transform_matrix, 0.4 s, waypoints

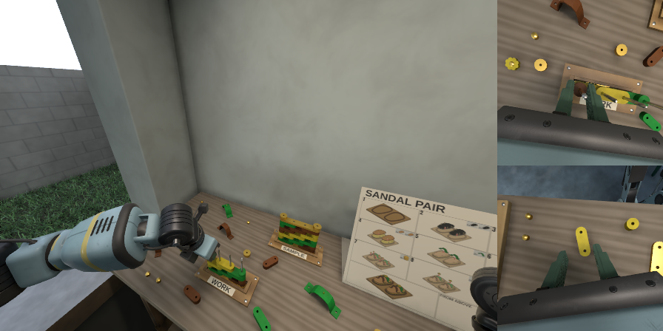R 312 -378 59, -49 -2 -87, -3 100 0, 42. L 517 193 81, 37 -12 -92, -29 -96 1, 20. Base. Camera 194 15 548, 89 15 -43, 16 -99 0
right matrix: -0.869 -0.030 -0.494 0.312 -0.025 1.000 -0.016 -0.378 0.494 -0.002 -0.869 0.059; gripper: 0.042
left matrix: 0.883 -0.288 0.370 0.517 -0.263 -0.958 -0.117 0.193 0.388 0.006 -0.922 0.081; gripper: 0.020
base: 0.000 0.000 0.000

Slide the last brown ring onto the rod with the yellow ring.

right matrix: -0.869 -0.030 -0.494 0.312 -0.025 1.000 -0.017 -0.378 0.495 -0.002 -0.869 0.059
left matrix: 0.884 -0.288 0.370 0.516 -0.263 -0.958 -0.117 0.193 0.388 0.006 -0.922 0.074; gripper: 0.036
